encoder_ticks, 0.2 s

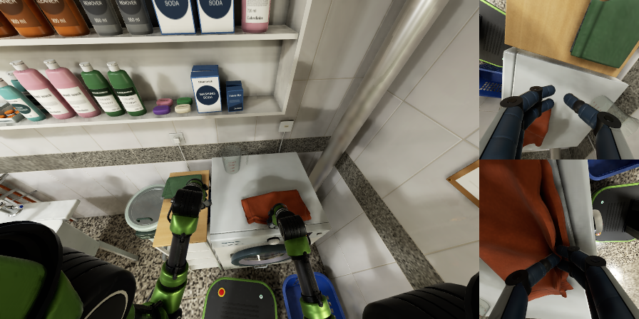R joints -16 -20 127 -6 -59 -160, 417 -117 904, 14 17 -98, -99 1 -14, 0, tips 0 -7 145, 12 4 147, -12 3 146. L joints -11 -12 145 -20 -83 -148, 436 182 1042, 27 -9 -96, 89 41 21, 13, tips 0 16 145, 12 -14 146, -12 -14 146. Torso joints 670. Base. Head 5 48. Camera 110 7 1674, 66 6 -74, 9 -100 0
1867,1818,3497,1982,1382,230,0,0,-7,145,12,4,147,-12,3,146,1921,1914,3693,1823,1104,365,13,0,16,145,12,-14,146,-12,-14,146,670,0,0,2048,2104,2595

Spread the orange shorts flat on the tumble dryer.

1867,1818,3497,1982,1381,229,1,0,-17,144,12,14,145,-12,17,146,1921,1914,3693,1822,1104,366,13,0,16,145,12,-15,147,-12,-14,147,670,0,0,2048,2104,2595
